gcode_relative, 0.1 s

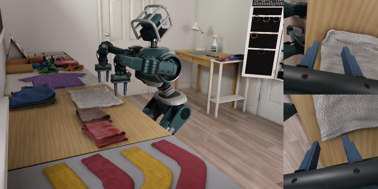R 307 -235 864, 2 -1 -100, 100 -7 2, 47. L 327 119 864, 3 3 -100, 100 -6 3, 46. Base. Camera 928 1503 1337, -45 -84 -30, -88 47 1

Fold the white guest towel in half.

T1 G91 G1 X-0.6 Y1.4 Z-4.9 A0.0 B0.0 C-0.3 S46.6
T2 G91 G1 X0.0 Y0.1 Z-5.3
